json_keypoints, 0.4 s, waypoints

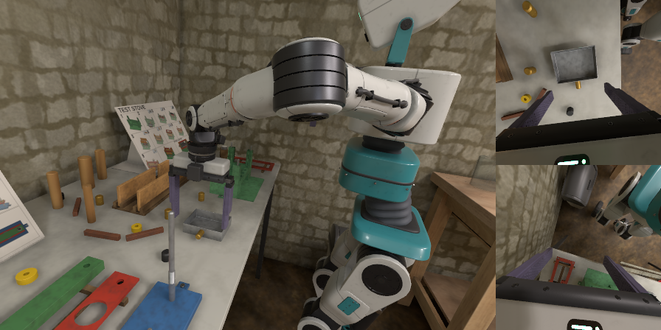R 320 -265 274, 0 0 -100, -38 92 0, 128. L 431 384 74, -1 0 -100, -98 -21 1, 128. Base. Camera 112 835 430, 38 -86 -34, -89 -44 10
{"right": {"points": [319.4, -264.6, 393.6, 347.9, -333.1, 273.7, 291.1, -196.4, 273.5]}, "left": {"points": [431.6, 384.3, 193.7, 358.4, 369.3, 74.2, 503.3, 399.6, 73.3]}, "base": [0.0, 0.0, 0.000]}

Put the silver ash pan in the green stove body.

{"right": {"points": [319.4, -264.5, 393.5, 347.8, -333.0, 273.6, 291.0, -196.4, 273.4]}, "left": {"points": [431.6, 384.3, 174.4, 378.7, 373.4, 54.4, 484.4, 395.3, 54.3]}}
